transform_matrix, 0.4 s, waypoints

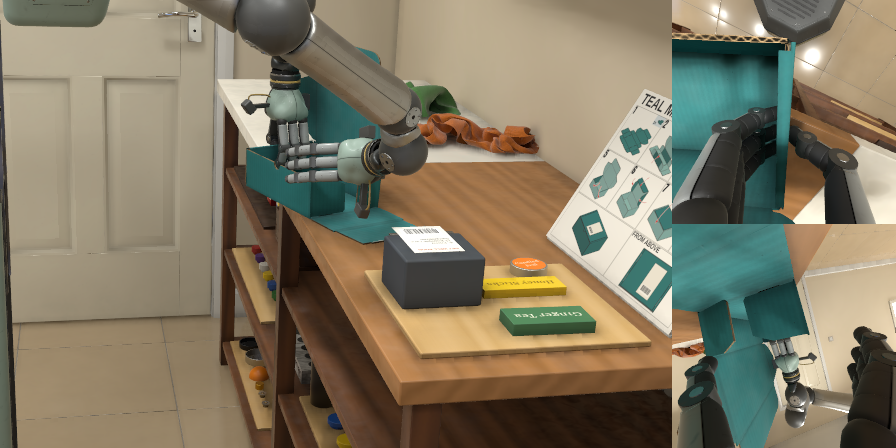R 506 -108 974, -25 89 -38, -96 -20 17, 126, tips 0 -86 139, 23 82 142, 0 83 141, -23 83 142. L 464 142 921, 1 -4 -100, -33 94 -4, 4, tips 0 11 143, 23 -11 146, 0 -10 146, -23 -10 145. Base. Camera 72 -1895 1489, 23 92 -32, 97 -22 5
right matrix: -0.074 -0.965 -0.253 0.506 -0.410 -0.202 0.889 -0.108 -0.909 0.169 -0.381 0.974; gripper: 0.126; thumb: 0.000 -0.086 0.139; index: 0.023 0.082 0.142; middle: 0.000 0.083 0.141; ring: -0.023 0.083 0.142
left matrix: -0.944 -0.331 0.008 0.464 -0.331 0.943 -0.040 0.142 0.005 -0.040 -0.999 0.921; gripper: 0.004; thumb: 0.000 0.011 0.143; index: 0.023 -0.011 0.146; middle: 0.000 -0.010 0.146; ring: -0.023 -0.010 0.145
base: 0.000 0.000 0.000

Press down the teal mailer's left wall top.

right matrix: -0.351 -0.936 -0.009 0.419 -0.231 0.077 0.970 -0.088 -0.907 0.342 -0.244 1.014; gripper: 0.122; thumb: 0.000 -0.071 0.145; index: 0.023 0.065 0.146; middle: 0.000 0.067 0.147; ring: -0.023 0.065 0.146
left matrix: -0.995 -0.099 -0.003 0.489 -0.099 0.994 -0.039 0.141 0.006 -0.038 -0.999 0.921; gripper: 0.000; thumb: 0.000 -0.009 0.133; index: 0.023 0.001 0.141; middle: 0.000 0.001 0.141; ring: -0.023 -0.001 0.141
base: 0.000 0.000 -0.001
